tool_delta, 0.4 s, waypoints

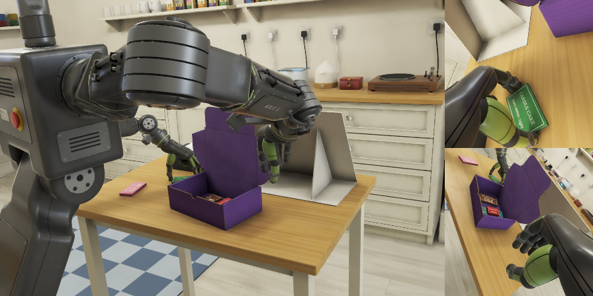R 75 313 833, -3 98 22, -17 -22 96, 26, tips 15 26 124, 21 67 126, 3 67 125, -12 68 121, -28 70 110. L -178 520 1397, 2 100 1, -100 2 8, 77, tips 15 -1 124, 23 -96 127, 6 -91 125, -10 -40 60, -21 -40 54. Base. Camera 1335, -2 29 96, 100 8 0

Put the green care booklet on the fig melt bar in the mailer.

R500501500t500501500i501500500m500500500 L500499493501500500481t499485500i500502501m500511500r500499497l500500498 B500500500
